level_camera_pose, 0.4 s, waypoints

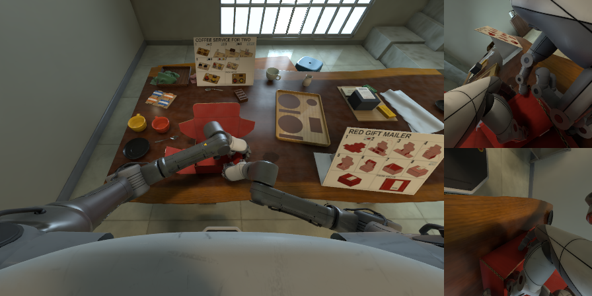R 53 678 336, -1 64 76, -89 33 -29, 43, tips 12 9 132, 17 91 132, 7 47 80, -11 44 71. L 80 704 398, 1 100 8, -100 1 -5, 46, tips 13 -18 134, 25 -80 135, 6 -80 135, -11 -80 132. Base. Head 0 57. Camera 757, 0 84 54, 100 0 0
R513670334499564576411533471043t500500500i500500500m500500500r500500500 L520676350501600508400501495046t500500500i500500500m500500500r500500500 B500500500 E500500

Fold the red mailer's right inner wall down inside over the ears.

R514673334497567574410530470029t501506499r500499500 L520681350506599509400506496038i500508500m500508500r500508500 E501500
